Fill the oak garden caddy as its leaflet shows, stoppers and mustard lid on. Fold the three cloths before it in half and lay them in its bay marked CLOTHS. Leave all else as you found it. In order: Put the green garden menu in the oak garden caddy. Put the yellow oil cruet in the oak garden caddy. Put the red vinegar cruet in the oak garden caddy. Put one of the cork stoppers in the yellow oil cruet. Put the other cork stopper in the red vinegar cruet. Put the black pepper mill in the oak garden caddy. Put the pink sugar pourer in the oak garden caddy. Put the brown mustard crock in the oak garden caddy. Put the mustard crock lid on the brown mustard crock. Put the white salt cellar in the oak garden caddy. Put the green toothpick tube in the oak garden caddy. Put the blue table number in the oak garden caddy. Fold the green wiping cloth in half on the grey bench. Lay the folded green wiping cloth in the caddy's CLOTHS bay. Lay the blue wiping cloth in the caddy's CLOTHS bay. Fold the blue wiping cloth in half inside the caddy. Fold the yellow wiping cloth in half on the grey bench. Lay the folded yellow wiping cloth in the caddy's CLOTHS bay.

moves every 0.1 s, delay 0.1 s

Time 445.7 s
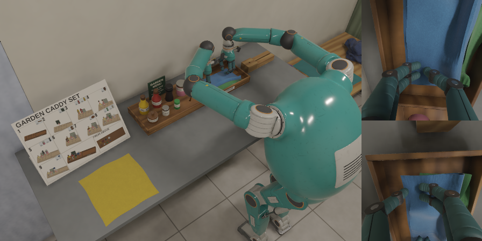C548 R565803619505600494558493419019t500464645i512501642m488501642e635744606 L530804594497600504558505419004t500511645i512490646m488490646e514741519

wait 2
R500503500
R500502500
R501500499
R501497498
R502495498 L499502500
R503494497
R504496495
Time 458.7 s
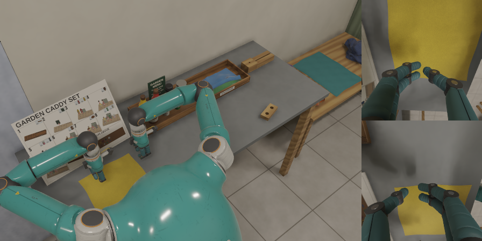C548 R457792469500600500559500419020t500464646i512501642m488501642e521739507 L416793439500600500559500419004t500511646i512490646m488490646e360735390

B500516501
B500514500
B500513500
B499512500
B499510500
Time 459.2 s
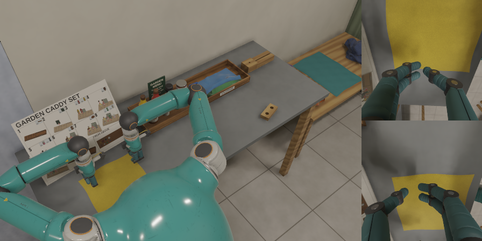C548 R451792464500600500559500419020t500464646i512501642m488501642e514739502 L410793434500600500559500420004t500511646i512490646m488490646e354735385

B500507500
B500505500
B500503500
hold
hold
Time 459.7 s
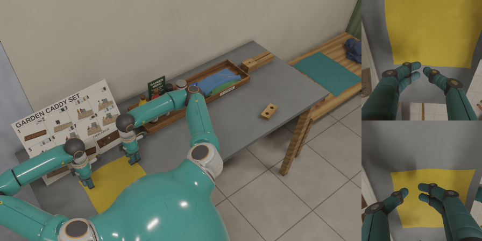C548 R449792462500600500559500419020t500464646i512501642m488501642e512739501 L408793432500600500559500420004t500511646i512490646m488490646e352735383

hold
hold
hold
Rt500506500i500506504m500506504
Rt500509502i500510503m500510503
Ri500512504m500512504
